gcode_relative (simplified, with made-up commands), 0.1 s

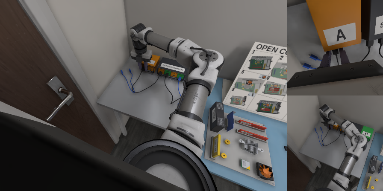R 787 251 43, 4 -9 -99, 1 -100 9, 26. Camera 238 27 574, 54 22 -81, 37 -93 0

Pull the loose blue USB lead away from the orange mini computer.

G91 G1 X-2.5 Y1.0 Z10.0 A0.0 B0.0 C0.5 S26.2
